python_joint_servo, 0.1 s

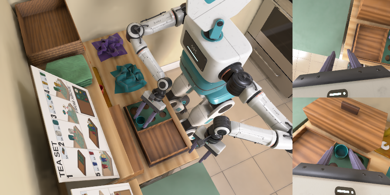R joints 89 1 -110 103 -138 71 -82, 470 111 60, 60 23 -76, 35 -94 0, 63. L joints 94 103 -84 139 -96 88 -125, 314 412 159, 24 9 -97, 34 -94 0, 50. Torso joints 287. Base. Camera 674 583 1230, -22 -44 -87, -92 40 3
right.servo_j([1.554, 0.014, -1.923, 1.798, -2.415, 1.233, -1.433])
right.gripper.move(0.063)
left.servo_j([1.643, 1.800, -1.473, 2.419, -1.669, 1.543, -2.178])
left.gripper.move(0.050)
torso.move(0.287)
base.move(0.000, 0.000, 0.000)

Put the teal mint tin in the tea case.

right.servo_j([1.556, 0.015, -1.922, 1.803, -2.413, 1.237, -1.431])
